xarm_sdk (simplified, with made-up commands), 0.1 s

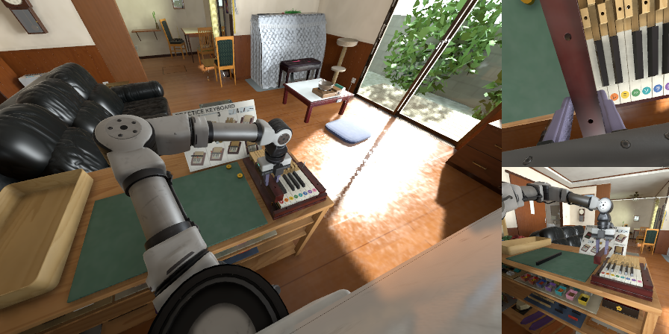R 603 -256 153, 0 0 -100, 0 -100 0, 34. Base. Camera 245 -29 660, 65 -25 -72, -37 -93 0
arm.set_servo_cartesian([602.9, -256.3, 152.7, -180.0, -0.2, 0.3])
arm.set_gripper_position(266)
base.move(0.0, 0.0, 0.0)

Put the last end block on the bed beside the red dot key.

arm.set_servo_cartesian([603.1, -255.6, 147.4, -179.9, -0.2, 0.3])
arm.set_gripper_position(0)
base.move(-0.1, 0.0, 0.0)
